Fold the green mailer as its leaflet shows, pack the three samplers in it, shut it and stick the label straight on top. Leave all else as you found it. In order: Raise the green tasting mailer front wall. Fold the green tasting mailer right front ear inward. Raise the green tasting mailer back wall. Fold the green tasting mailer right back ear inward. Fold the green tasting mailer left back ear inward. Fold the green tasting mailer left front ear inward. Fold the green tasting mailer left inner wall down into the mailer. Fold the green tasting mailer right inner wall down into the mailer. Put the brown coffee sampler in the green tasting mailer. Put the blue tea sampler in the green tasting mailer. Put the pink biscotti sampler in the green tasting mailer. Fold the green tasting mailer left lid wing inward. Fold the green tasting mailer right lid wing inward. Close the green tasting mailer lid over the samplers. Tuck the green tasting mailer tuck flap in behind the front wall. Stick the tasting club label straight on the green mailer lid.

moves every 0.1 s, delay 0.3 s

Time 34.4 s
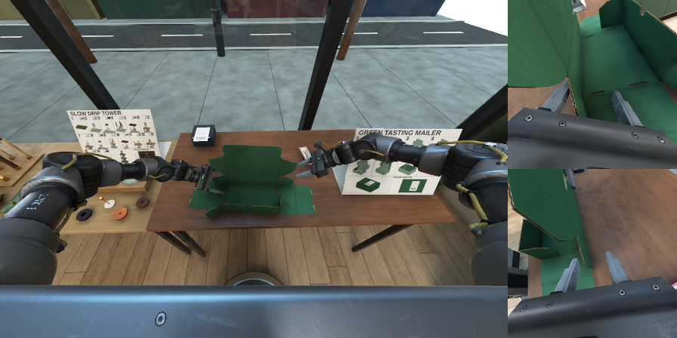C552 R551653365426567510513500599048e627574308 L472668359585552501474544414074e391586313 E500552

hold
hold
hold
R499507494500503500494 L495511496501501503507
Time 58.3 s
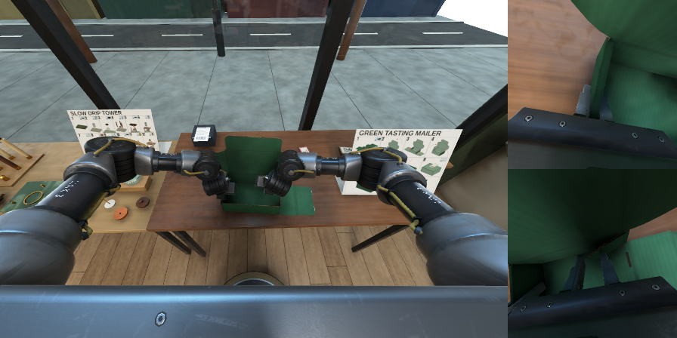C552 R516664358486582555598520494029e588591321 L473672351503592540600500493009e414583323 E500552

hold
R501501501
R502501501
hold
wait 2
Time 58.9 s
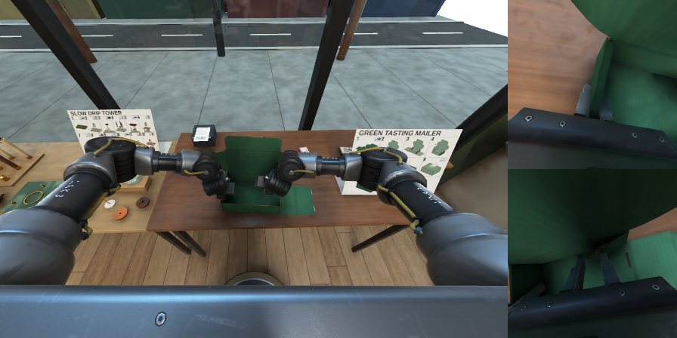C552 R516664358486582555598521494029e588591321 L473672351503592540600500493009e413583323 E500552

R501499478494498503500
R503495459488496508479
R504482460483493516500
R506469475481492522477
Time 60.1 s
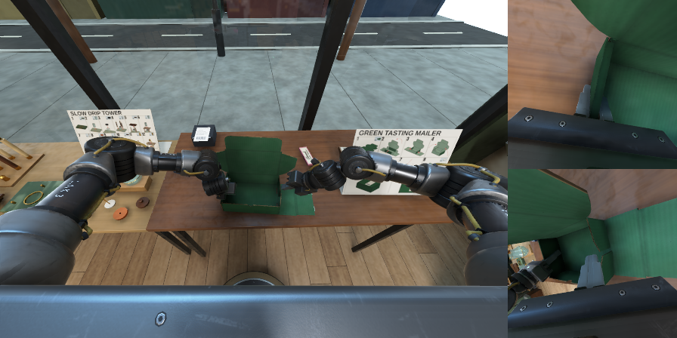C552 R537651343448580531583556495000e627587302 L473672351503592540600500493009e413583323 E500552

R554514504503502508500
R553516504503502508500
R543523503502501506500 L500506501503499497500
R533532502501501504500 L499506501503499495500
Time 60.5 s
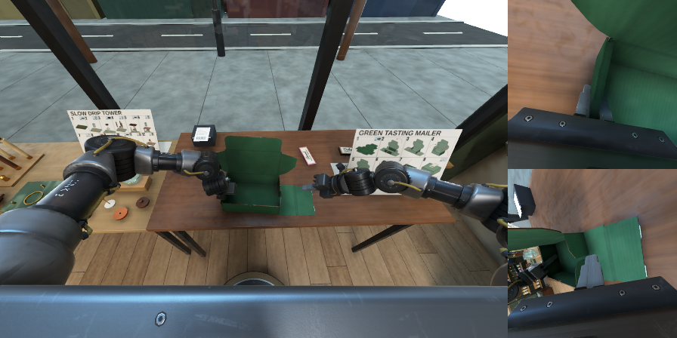C552 R559654344441572535576565495000e644584284 L473672351503592540600500493009e413583324 E500552

R518537502 L499505501502499494500
R508536501500500501500 L499505501502499494500
R501524500
hold
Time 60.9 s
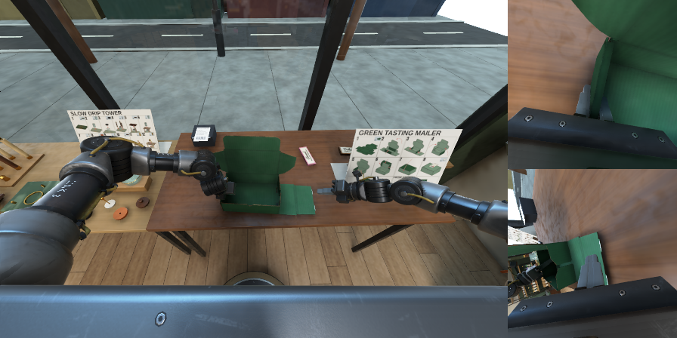C552 R575664345436567538571571496000e649585274 L472672352506592540600496493009e411583323 E500552

L500505501503499499500
hold
R500500501
hold
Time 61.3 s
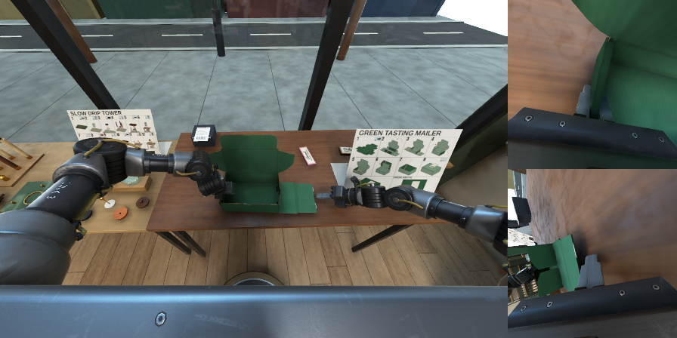C552 R576672345435566538570571496000e647590274 L472672351509591539600493493009e408583322 E500552

hold
R500500501
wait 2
R484500500500501500500
R469497500500502500500
R464488500 L501505500503500501500
R470479501500501498500 L501506501503500503500
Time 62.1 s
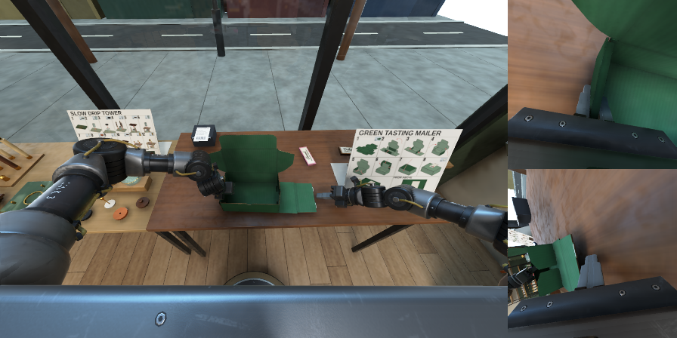C552 R576672345435566538570571496000e647590274 L472672351510591539600492494009e408583322 E500552

R473473502500500496500 L502506501503500505500
R472473502500500494500e495490518 L502507501503500503500
R472474503499500491500 L502507501503500501500
R470475503499499489500
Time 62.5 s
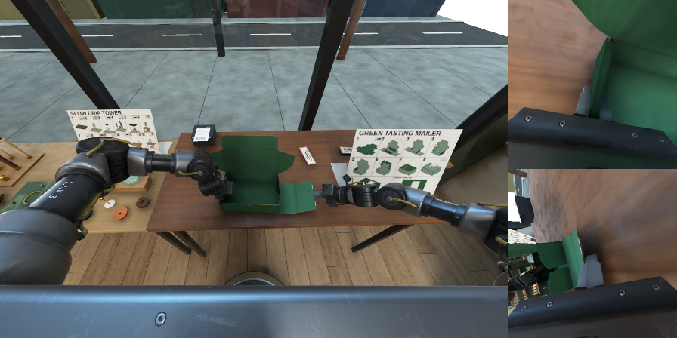C552 R565668345437567539571570495000e645591276 L472672351506592540600496494009e410583323 E500552

R470478503499499488500 L502507501503500499500
R471478503499500487500
R472479503499500485500
R471479503498500485500
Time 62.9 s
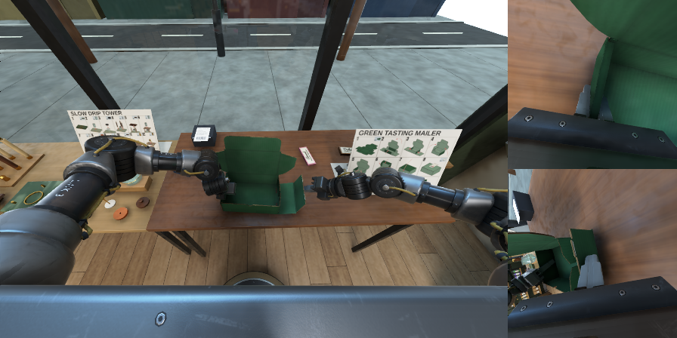C552 R555657346445574539579561494000e642587285 L472672352502592540600500494009e414583324 E500552

R471479504498500486500
R472480504499500487510
R475489504500500490500
R478500503500500492528
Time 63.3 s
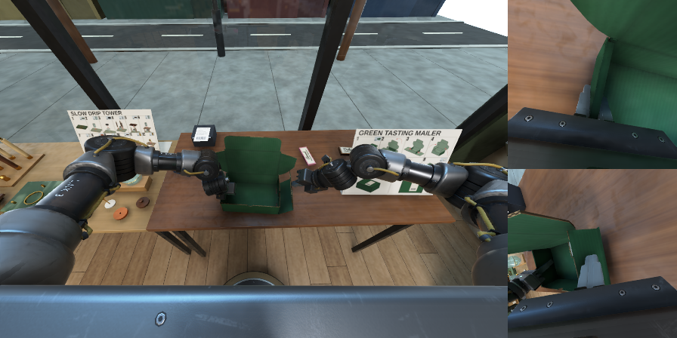C552 R543648346460584538589545494000e630582302 L472672352502592540600500493009e413583324 E500552

R485507502500501492500e466493521
R490508502501501491524e467487520
R494511501501500490500e467485518
R495514501501500489526e465486517
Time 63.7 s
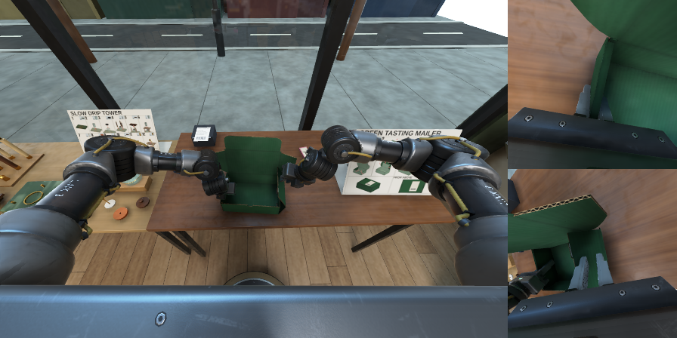C552 R534643347472589537594532493024e614576317 L473672352503592540600500493009e414583324 E500552

R498517501501501489500e465484516
R500517501501501488518e461486514
R502517501502500487500e458487512
R502517501503500487500e459489511
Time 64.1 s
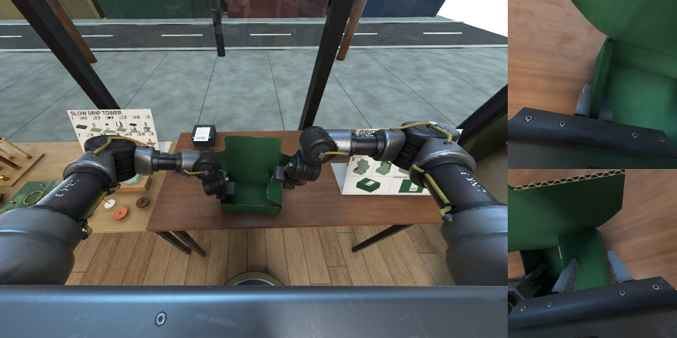C552 R530647347485591539598520493062e600571324 L473672352503592540600500493009e414583324 E500552

R502520501502500492500e469493506
R501522501500500496486e483500503
R499523501e491508500
R497521501500500500467e493511499
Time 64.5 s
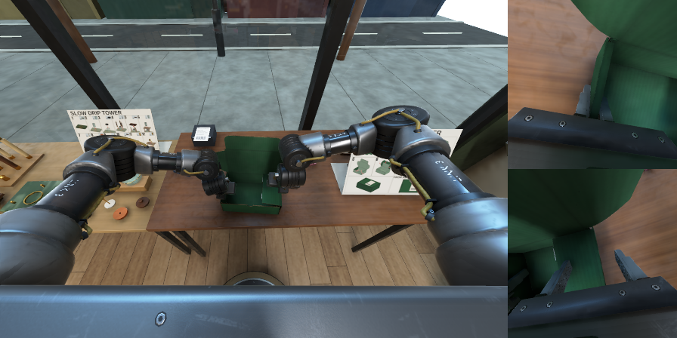C552 R530654348500591542600503493080e585566329 L473672352503592540600500493009e414583324 E500552

R497520500e495513498
R499518500500500500470
R500515501
R499514501
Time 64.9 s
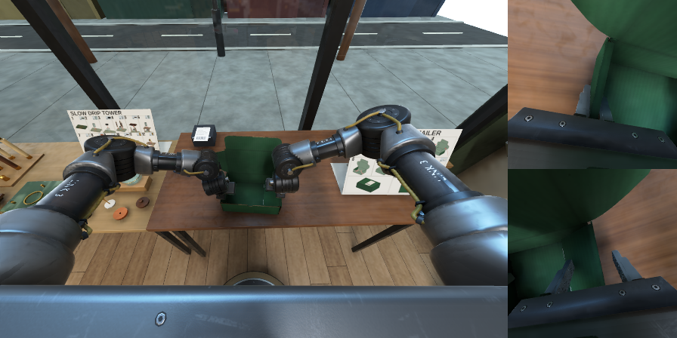C552 R530661348503590543600500492070e579568330 L472672352503592540600500493009e413583324 E500552

R499514501
R499514501
hold
R501503501499500500489
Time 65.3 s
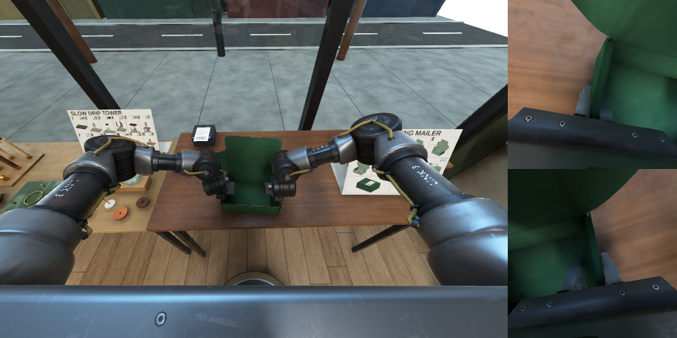C552 R529667348503590543600501492034e578572329 L473672352503592540600500493009e413583324 E500552

R503499501
R505497501500500500468
R506497501
R507498501
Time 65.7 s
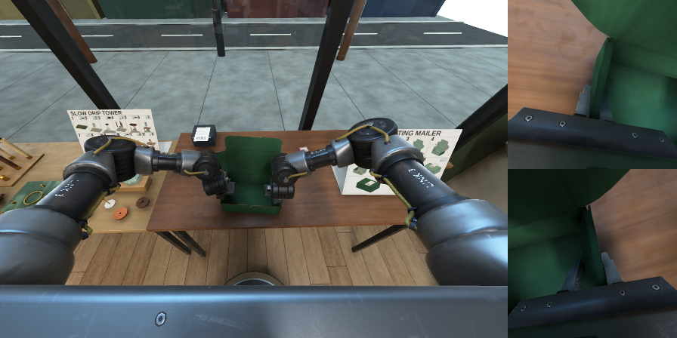C552 R529671348503591542600500492032e578575328 L473672352503592540600500493009e414583324 E500552

hold
R502499501
hold
hold
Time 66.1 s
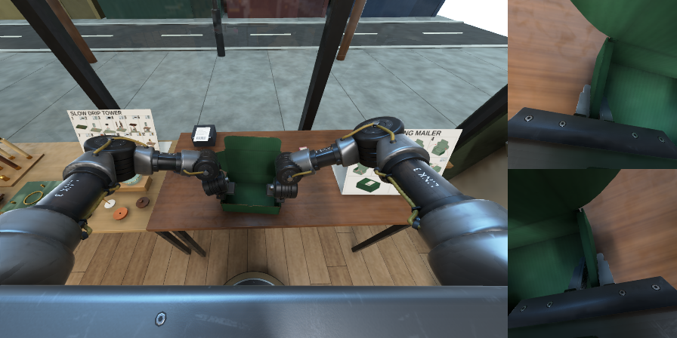C552 R531670347502591542600501492015e581574328 L473672351503592540600500493009e413583324 E500552

hold
hold
R498501501500500501506
R498502501
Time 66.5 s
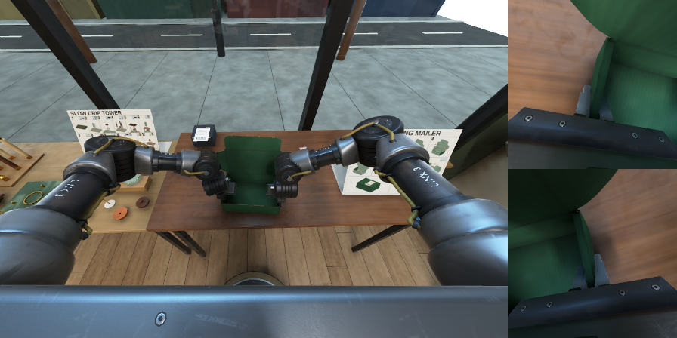C552 R531670348504591542600499492009e580573328 L473672351503592540600499493009e413583324 E500552

R499503500
R498504500
R498506500
R498508501
R498510501
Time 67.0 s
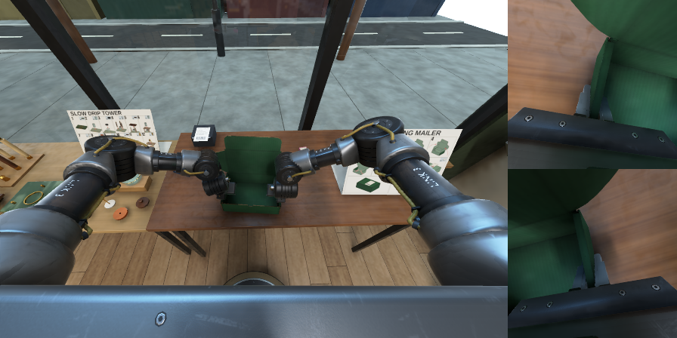C552 R531670348503591542600500492009e580574328 L473672351503592540600500494009e413583324 E500552

R498512501
R498513501501500501506
R499513501
hold
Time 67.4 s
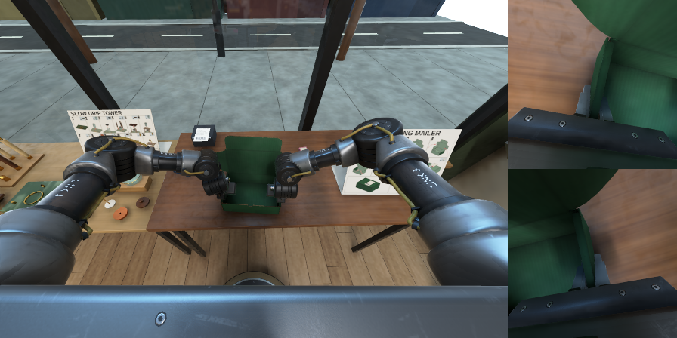C552 R531671348504591542600500492010e580575328 L473672352503592540600500493009e413583324 E500552

hold
hold
R499509502503500500516 L499505501503500500519
R499499502 L500497501
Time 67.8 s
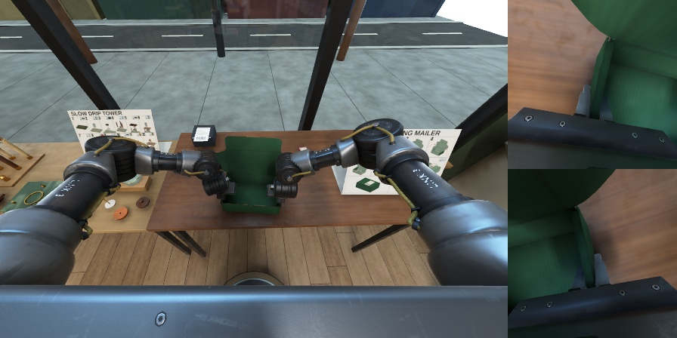C552 R531672348503592540600500492010e581575328 L473672352503592540600500494009e413583324 E500552

R500485500503500500506 L500485499
R501466490501500500500 L499466489500500500500
R502453478498501500500e496460507 L495453478496501500506e500456512
R507453477496501500500e498452507 L487454480495502501500e495442512
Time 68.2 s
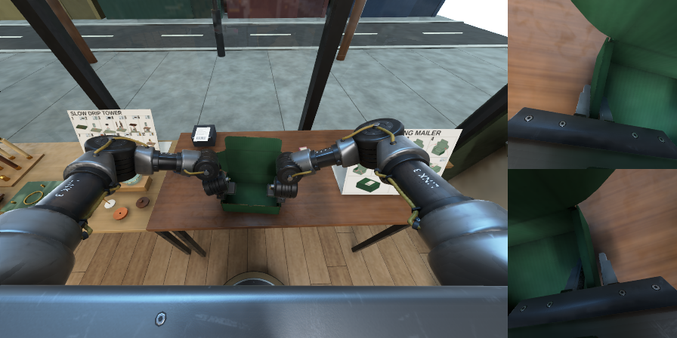C552 R531672347502592539600500493026e581575328 L473672351503592540600500493013e413583324 E500552

R513461482495500499500e502450504 L477464490494503501509e483448504
R512478491e504467502 L465480507494505502500
R505492497 L456491522495508502509
L450497533496509501500
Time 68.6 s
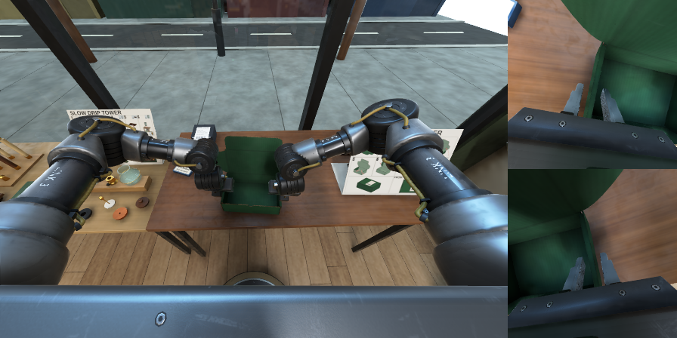C552 R532656341502593538600501492030e581561330 L471656345504593537600499492033e412568327 E500552

L451499538497510501508
L457499541497510501500
L464498545498510501509
L474497550498509501500
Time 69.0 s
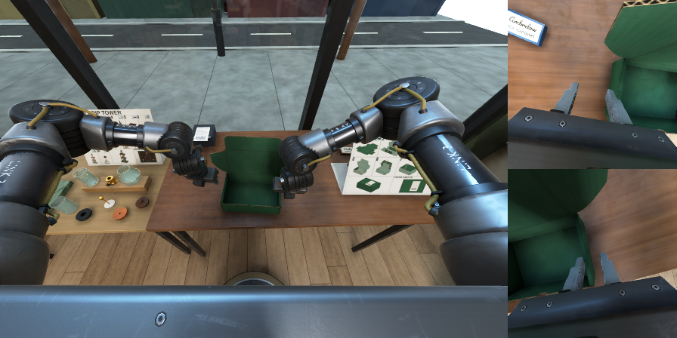C552 R535650338502594535600500493030e582552330 L457650350504595531599501484051e396559322 E500552

L482498554498509501509e519493511
L492498559497510501500
L499497557498509501500
R501501500 L503498537499506501500
